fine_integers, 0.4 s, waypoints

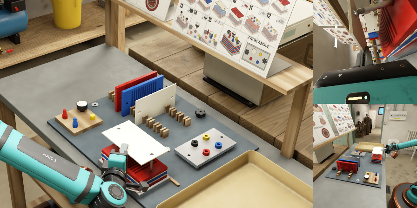R 502 -188 141, 80 59 0, 0 0 -100, 3. Base. Camera -331 -1087 1146, 60 56 -56, 71 -71 5
50216,-18786,14132,-14429,7316,-7245,295,0,0,0

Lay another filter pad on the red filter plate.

50189,-18802,11828,-14425,7319,-7238,0,5,16,2
